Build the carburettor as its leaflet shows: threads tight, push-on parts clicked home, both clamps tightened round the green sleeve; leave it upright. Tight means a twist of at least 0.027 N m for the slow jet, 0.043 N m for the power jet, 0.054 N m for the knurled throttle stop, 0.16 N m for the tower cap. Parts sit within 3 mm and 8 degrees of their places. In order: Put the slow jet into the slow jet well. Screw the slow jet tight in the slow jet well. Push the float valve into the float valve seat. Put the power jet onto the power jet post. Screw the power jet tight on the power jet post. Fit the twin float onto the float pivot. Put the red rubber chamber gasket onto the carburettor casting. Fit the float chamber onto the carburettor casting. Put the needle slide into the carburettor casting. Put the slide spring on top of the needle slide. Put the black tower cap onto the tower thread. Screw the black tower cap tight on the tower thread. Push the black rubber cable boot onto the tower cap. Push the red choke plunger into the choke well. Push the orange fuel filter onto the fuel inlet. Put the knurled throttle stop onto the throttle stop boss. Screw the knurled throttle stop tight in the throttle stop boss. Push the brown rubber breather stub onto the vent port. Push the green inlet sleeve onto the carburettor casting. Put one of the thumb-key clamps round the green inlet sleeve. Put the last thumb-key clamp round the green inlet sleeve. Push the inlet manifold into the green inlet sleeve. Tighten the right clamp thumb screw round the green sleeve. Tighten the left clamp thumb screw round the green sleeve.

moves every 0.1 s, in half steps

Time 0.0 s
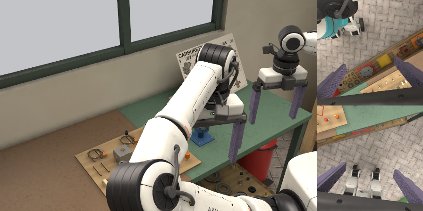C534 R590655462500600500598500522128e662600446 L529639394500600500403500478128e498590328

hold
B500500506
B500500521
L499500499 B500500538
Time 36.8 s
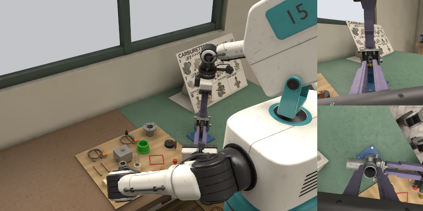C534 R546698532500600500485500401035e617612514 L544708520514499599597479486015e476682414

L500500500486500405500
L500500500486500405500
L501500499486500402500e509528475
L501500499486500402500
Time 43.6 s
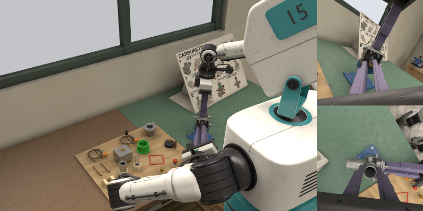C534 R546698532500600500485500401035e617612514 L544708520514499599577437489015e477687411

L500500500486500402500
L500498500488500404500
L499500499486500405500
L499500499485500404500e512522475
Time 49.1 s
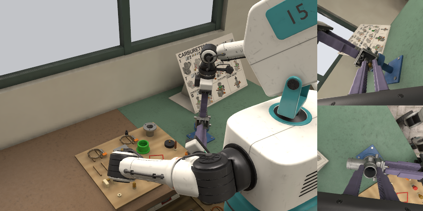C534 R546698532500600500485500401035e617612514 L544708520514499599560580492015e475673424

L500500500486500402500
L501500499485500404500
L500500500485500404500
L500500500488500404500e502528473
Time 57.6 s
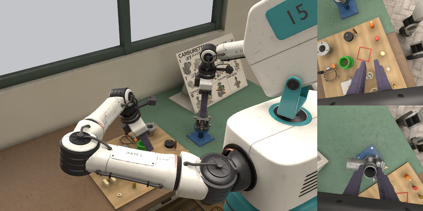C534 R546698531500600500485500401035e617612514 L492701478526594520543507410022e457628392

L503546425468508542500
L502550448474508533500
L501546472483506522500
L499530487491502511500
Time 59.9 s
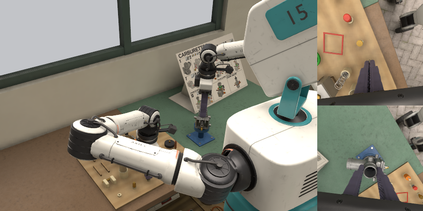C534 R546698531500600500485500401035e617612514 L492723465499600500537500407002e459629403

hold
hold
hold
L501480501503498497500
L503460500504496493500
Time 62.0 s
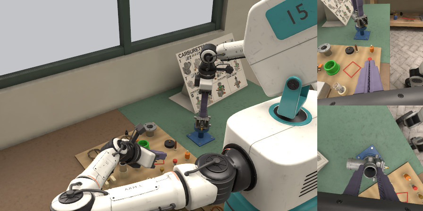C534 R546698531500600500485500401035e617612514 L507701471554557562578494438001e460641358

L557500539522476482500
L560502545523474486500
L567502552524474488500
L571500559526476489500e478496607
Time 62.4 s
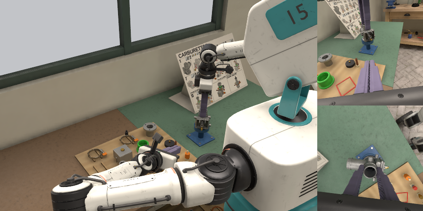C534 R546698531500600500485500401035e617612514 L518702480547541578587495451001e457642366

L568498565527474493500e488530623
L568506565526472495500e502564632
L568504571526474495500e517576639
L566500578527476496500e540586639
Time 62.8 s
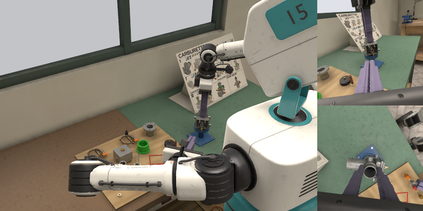C534 R546698531500600500485500401035e617612514 L535703497529520594596499471001e457653395

L559498582530476496500e556590624
L549494580528478495500
L533494566521484496500
L517494547513490499500
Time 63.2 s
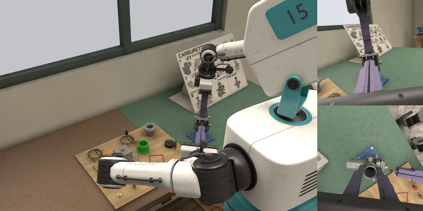C534 R546698532500600500485500401035e617612514 L543702512516504599599500484001e469670417

L508494526
L503498509503500500500
hold
hold
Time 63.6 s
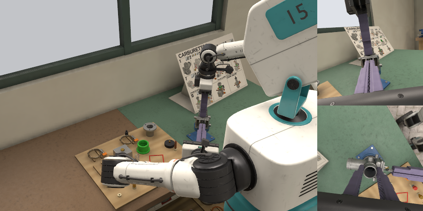C534 R546698531500600500485500401035e617612514 L544702515514501599599500486001e472672419

hold
L500498503
L500496506500502500500
L501496507
L501498507
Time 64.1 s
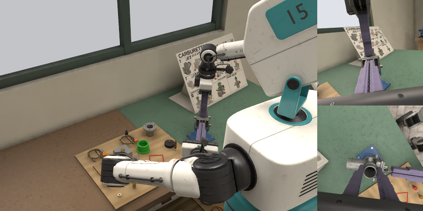C534 R546698531500600500485500401035e617612514 L544701516515501599599500485001e471671420

L503500509
L503500509
L503500509
L501500510
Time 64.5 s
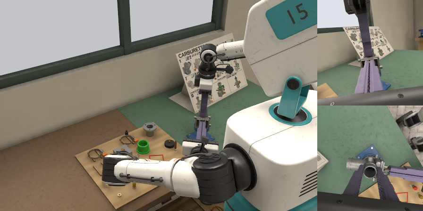C534 R546698531500600500485500401035e617612514 L544701518515501599599500485001e472671421

L501500510
L501500507
L501500507
L503500509
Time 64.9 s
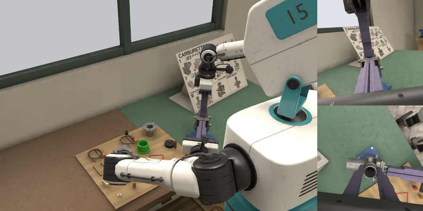C534 R546698532500600500485500401035e617612514 L545701520515501599599500485001e473671422

L501500510
R500500500 L500500500
hold
hold
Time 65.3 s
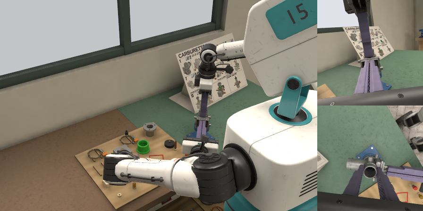C534 R546698532500600500485500401035e617612514 L545701520515501599599500485001e473671422

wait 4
L501500501500500500511
hold
hold
L500500503
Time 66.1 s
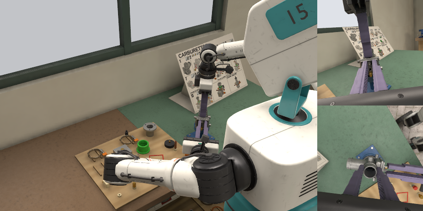C534 R546698532500600500485500401035e617612514 L545701520515501599599500485012e473671422

L499500501
L501500496
L506500492
L511500495
L514500497
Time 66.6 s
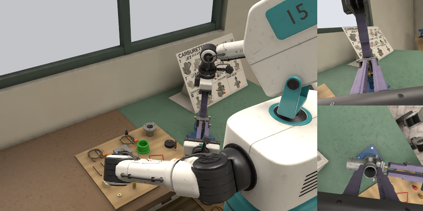C534 R546698532500600500485500401035e617612514 L546701519515501599599500485012e473672422

L508500500
hold
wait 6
L501500501
L501500507
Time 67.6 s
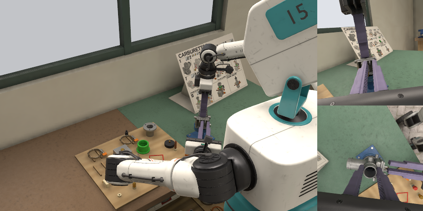C534 R546698532500600500485500401035e617612514 L547701519515501599599500485012e474673423

L501500510
L503500511
L503500514
L502498517
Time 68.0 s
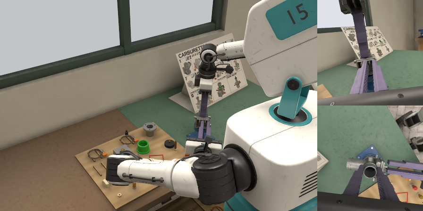C534 R546698532500600499485499401035e617613514 L548701519515501599599500485013e475673423

L501498518
hold
hold
L499500490496504499509
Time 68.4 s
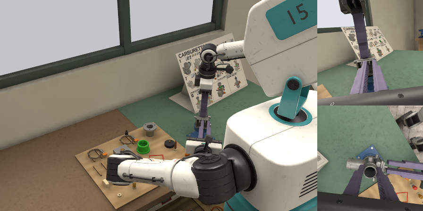C534 R546698532500600499485499401035e617613514 L548701519515501599599500485013e475673423

L492500463490508493500
L480500436481518483500e445456439
L469498424469526474500
L460494430465528470500
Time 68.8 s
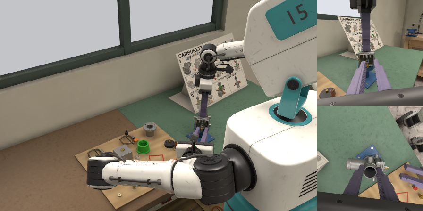C534 R546698532500600500485500401035e617613514 L543701506530515594594482472022e464664411

L453490437464530468500
L447484445462530470500
L443482449462528472500
L433482451459526475500
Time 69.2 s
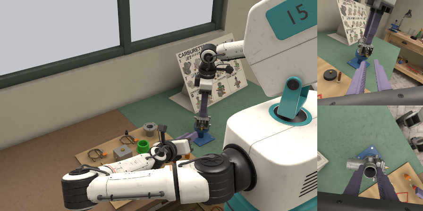C534 R546698532500600500485500401035e617612514 L531698494554530579580453463022e456652384

L423484449457524478500
L419478447455522482500
L418476446454520489500
L413478445450514500500
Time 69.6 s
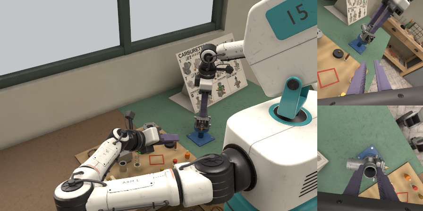C534 R546698532500600500485500401035e617612514 L513693482568547556569433472022e456647372

L411484442449510513500
L415496443450506526500
L423504446454500533500
L432512452458498540500
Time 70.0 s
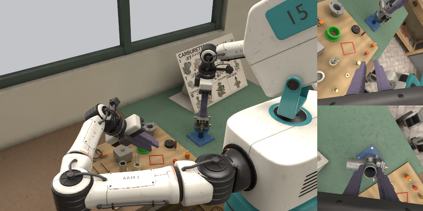C534 R546698532500600500485500401035e617612514 L495692469557575532581441494022e456640372

L439520454462498545500
L446528458468496547500
L453536459469496549500
L461550465472496549500e498480532
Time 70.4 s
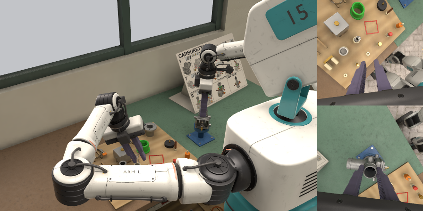C534 R546698532500600500485500401035e617612514 L484699460526596512596473508022e456636376

L467562471475494549500
L476560481482496539500
L489550491488498525500
L496532496493500513500
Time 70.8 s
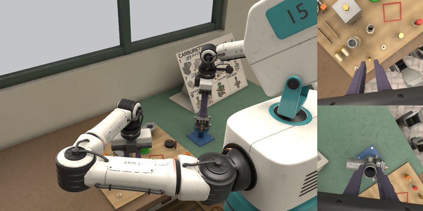C534 R546698532500600500485500401035e617612514 L479711456501600500599499512022e455635385

L499512499499500504500
hold
hold
L500516500
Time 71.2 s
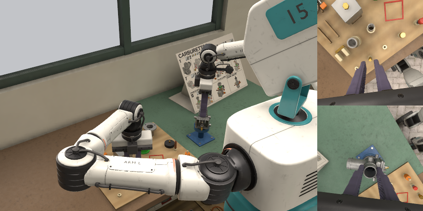C534 R546698532500600500485500401035e617612514 L479712456500600500599500512022e455635385

L500532500
L501538499
L501536501
L500530500
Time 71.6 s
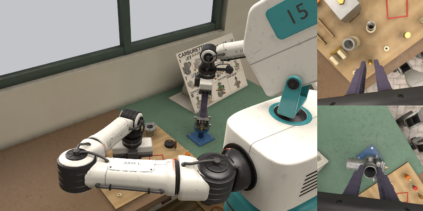C534 R546698532500600500485500401035e617612514 L479720456500600500599500512022e455638386

L500520500
L501510499
hold
L500500500
L500500500500500500478
hold
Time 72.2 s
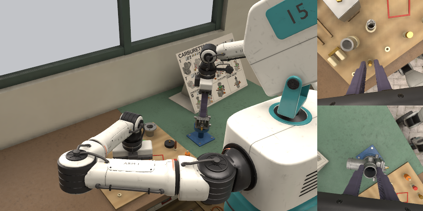C534 R546698532500600500485500401035e617612514 L479722456500600500599500512022e455639386

hold
hold
hold
hold
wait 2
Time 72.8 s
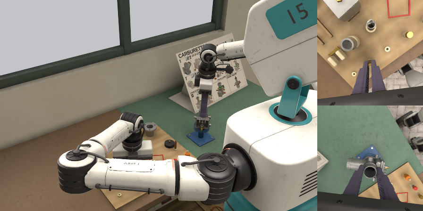C534 R546698532500600500485500401035e617612514 L479722456500600500599500512007e455639386

L501476501503498494500
L506452503507498487500
L514436506516498476500
L523432506525496465500
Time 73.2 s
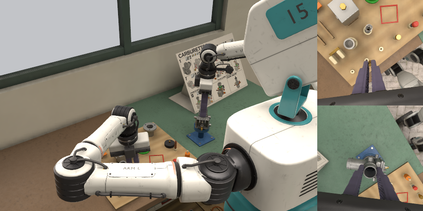C534 R546698532500600500485500401035e617612514 L482711457513599509598486513007e455638380

L532440511532496458500
L541454514535496455500
L551468518535496455500
L560478522538494458500
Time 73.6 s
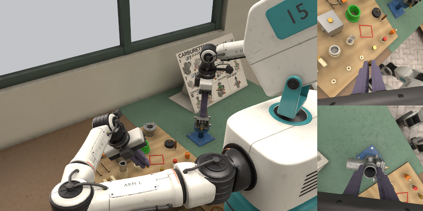C534 R546698532500600500485500401035e617612514 L492702460543583535587452508007e458640363

L570488530542492463500
L577494537544490468500
L584502547547486477500
L584508550547484485500
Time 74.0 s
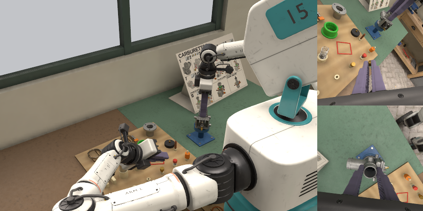C534 R546698532500600500485500401035e617612514 L507701468554560560576435496007e461643355

L566508539535486494500
L543506528521490499500
L533506523516492502500e490504527
L532506522516492502500e486492541
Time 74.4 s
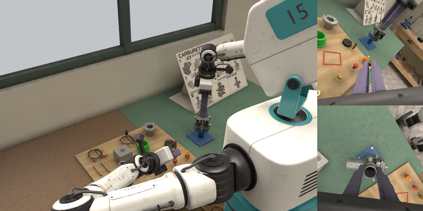C534 R546698532500600500485500401035e617612514 L518703476548544576576435489007e459645359

L538498522516494499500e482478556
L540500528518492502500e480470583
L544510543524486508500e485492620
L553516555529480510500e494538636
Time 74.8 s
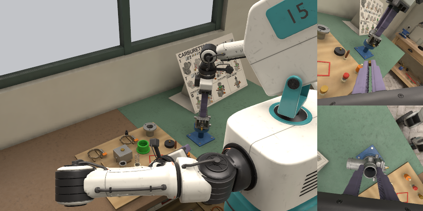C534 R546698532500600500485500401035e617612514 L528704484541531586578440485007e455641378

L558514566534478512500e513584635
L561508578536476515500e537620625
L556504587536474515500e557624617
L544500589534476512500e569602603
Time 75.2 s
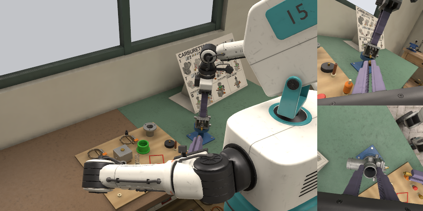C534 R546698532500600500485500401035e617612514 L541705502522510597587453485007e462663406

R500500500 L530496574527482508500e558566575
L516496554515490505500e540536547
L505496531507494502500e519516523
L500498511503498500500
